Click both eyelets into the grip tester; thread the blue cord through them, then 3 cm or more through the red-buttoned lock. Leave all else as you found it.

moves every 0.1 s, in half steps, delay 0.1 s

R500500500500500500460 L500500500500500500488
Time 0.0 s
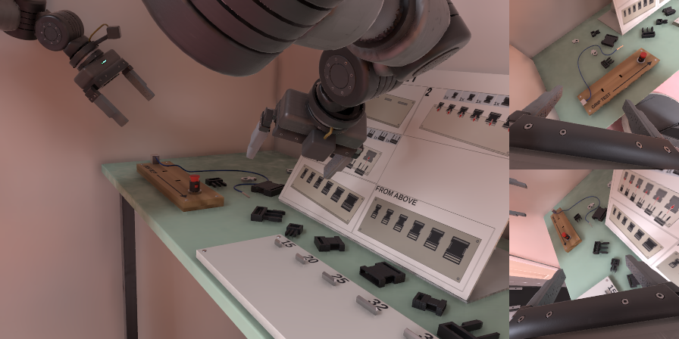C515 R513539415473567569596526513110e497487318 L439533497569572508473536411110e346475449

R503502499500504500460 L511500493500504500500
R507504495498512499460 L531502481499508497463
R513506494499520497460 L558504464500514496500
R517506491498524496467 L580506449500522496466
R517506491498524496500 L592506435499526493500
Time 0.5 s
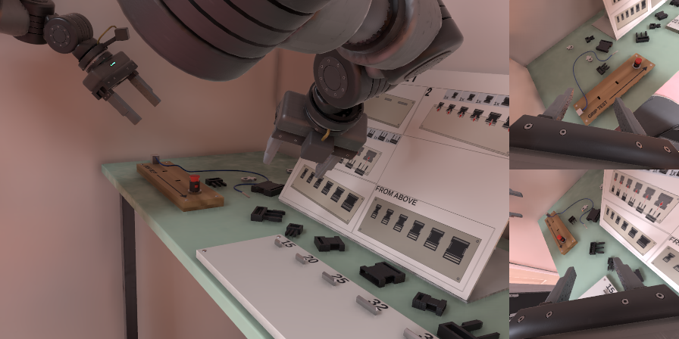C515 R515540414480568571597525503061e494488316 L447534492571571503467536413066e349479450

R516504493499520497500 L596508428499530493500
R509504496499514497500 L587510421499532493500
L573510420500536491500e553538512
L561508417499540490500e548534516
L553510415499542490500e544530520
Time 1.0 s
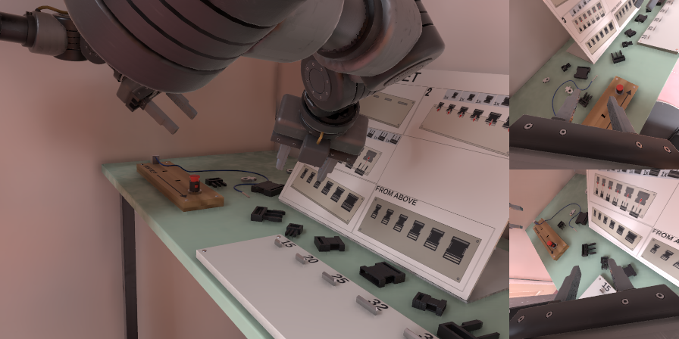C515 R517541412491569572597523491050e489489312 L468536473573566483447539425050e363490452

L541510415499540490500e537524519
L529510413499540490500
L510510414499538490500
L491510419499536490500
L479508433499530493500
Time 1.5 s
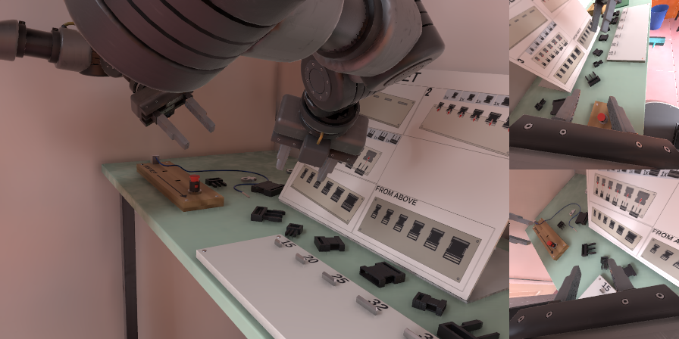C515 R517541412491569572597523491050e489489312 L476539451568559458428545447050e372496456

L479506449499524495500
L486504469499516497500
L494502487
L499500497
hold
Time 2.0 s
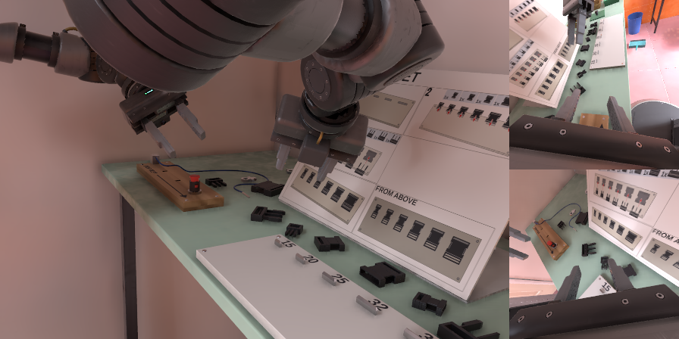C515 R517541412491569572597523491050e489489312 L472540442563557448423547458050e371496457

hold
B500500501
B499500506
B498500515
B497500525
R499500502 L497500501 B497500535
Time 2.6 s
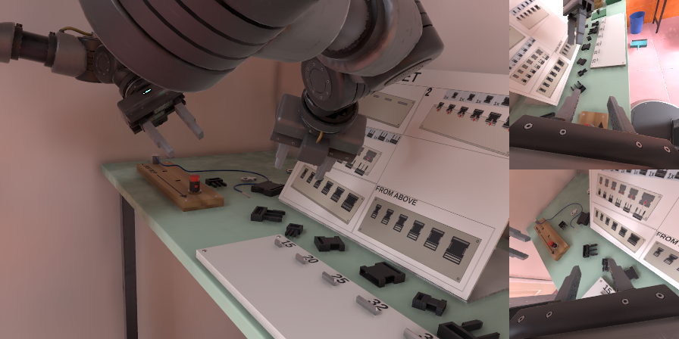C515 R516541415488569572597523494050e490489314 L471540444565557449424547455050e370496456

B496500544
L499500502 B495500552
B493500559
R499498502 B493500566
B492500572
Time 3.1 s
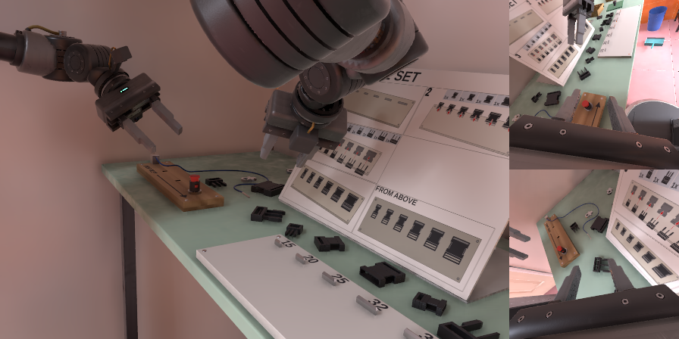C515 R510541433475569568597523512050e502489327 L460540453573557462433547442050e359496447

B492499577
B492499579
B492499580
B491499580
L498500499 B491499581
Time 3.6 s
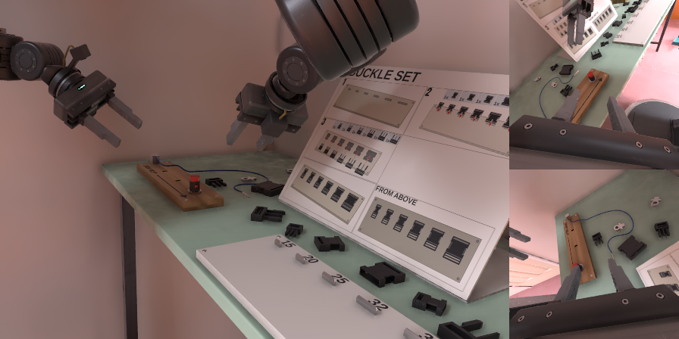C515 R494541459457569558589523539050e517489354 L440540463581557485453547425050e346496429

R498500499 B492499578
B492499576
B492499571
B493500565
B494500559
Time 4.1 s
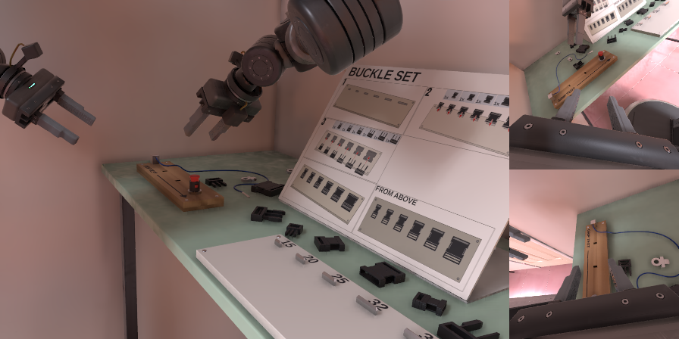C515 R471541477442569544574523563050e523489385 L419540466582557508476547415050e337496406

B494500552
L502500501 B495500543
B497500535
R503500499 B498500525
L502500501 B498500515
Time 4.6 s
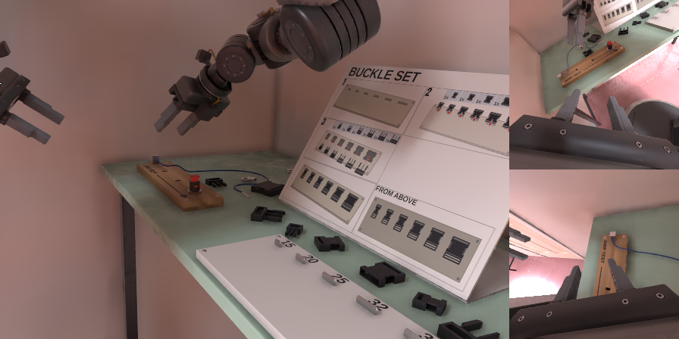C515 R456541485436569533563522575050e522489404 L406540465579557522491547412050e336496392

R503500499
hold
hold
hold
L500500500506504501500
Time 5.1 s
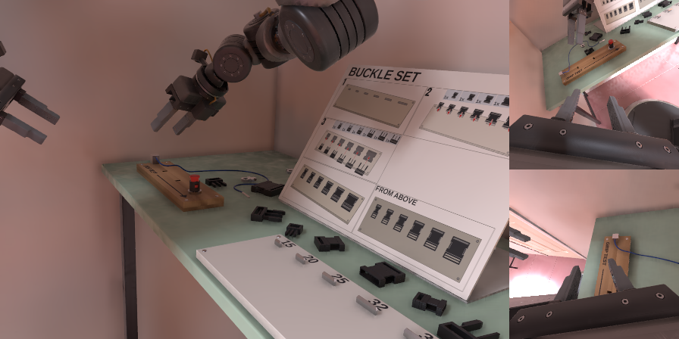C515 R454541486435569532561522576050e522489407 L405540465579557523492547412050e336496389

R505496503498508496500 L500500500532522509500
R511490504494516494500 L500500500559544518500
R519482506492526491500 L498500499577556523500
R525478509491532488500 L500500500583560524500
R526478510489534487500 L500500500583560524500
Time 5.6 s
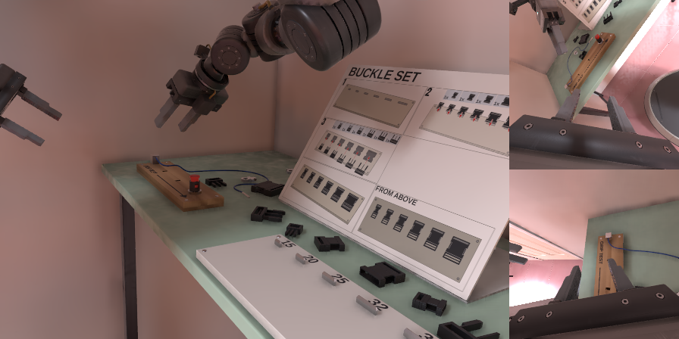C515 R457539487443573537572522566050e522489405 L405540465579557523463574445050e333496390

R526478510487536486500 L500500500583560524500
R529482510487536486500 L500500500581558523500e486498504
R531484511487536486500 L500500500581558523500
R531490511489538487500 L500500500581558523500
R529494510494538487500 L500500500583560524500
